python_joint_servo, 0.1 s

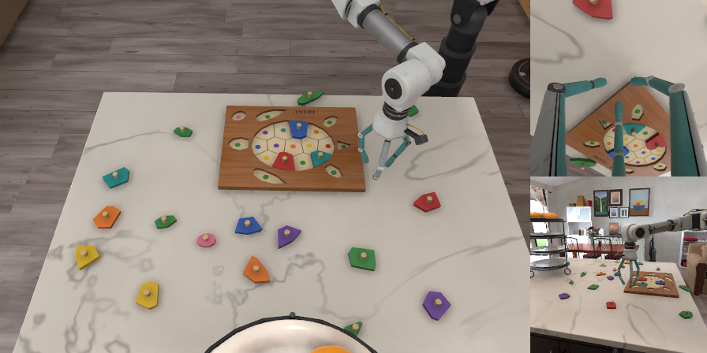R joints 87 103 -95 106 87 -82 108, 322 -676 70, -1 -1 -100, -26 -97 1, 50, tips 0 -31 200, 27 15 199, -27 16 200. Torso joints 443. Base. Camera 801 -1308 1013, -51 31 -80, 52 85 0
arm.servo_j([1.517, 1.793, -1.663, 1.842, 1.525, -1.432, 1.886])
arm.gripper.move(0.050)
arm.move_thumb(0.000, -0.031, 0.200)
arm.move_index(0.027, 0.015, 0.199)
arm.move_middle(-0.027, 0.016, 0.200)
torso.move(0.443)
base.move(0.000, 0.000, 0.000)

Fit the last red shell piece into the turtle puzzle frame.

arm.servo_j([1.502, 1.664, -1.640, 1.817, 1.530, -1.433, 1.518])
